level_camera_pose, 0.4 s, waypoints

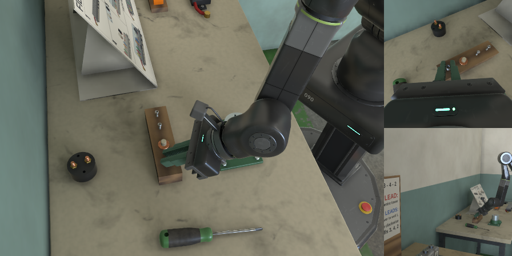R -21 668 399, -74 66 13, 17 0 99, 11. Camera 731, 3 82 58, 100 -4 0
R495667350426566513517500599011

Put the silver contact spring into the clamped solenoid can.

R495664350426565513517500599000
